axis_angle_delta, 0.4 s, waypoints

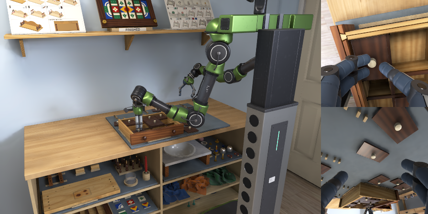R 706 -1 138, -32 38 -87, -77 -64 1, 83, tips 0 -51 146, 12 49 147, -12 50 146. L 373 560 97, -3 2 -100, 96 -27 -3, 14, tips 0 16 146, 12 -15 146, -12 -15 146. Base. Camera -987 1109 723, 84 -43 -32, -46 -89 -1

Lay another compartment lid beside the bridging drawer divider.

right position: 0.0 0.0 0.0; gripper: 8.4; thumb: 0.0 0.0 0.0; index: 0.0 0.0 0.0; middle: 0.0 0.1 0.1
left position: 2.3 -14.8 1.8; rotation: -0.05 -0.14 -0.99 4.1; thumb: 0.0 0.1 -0.1; index: 0.0 0.0 0.0; middle: 0.0 0.0 0.0
base: 0.0 0.0 0.0
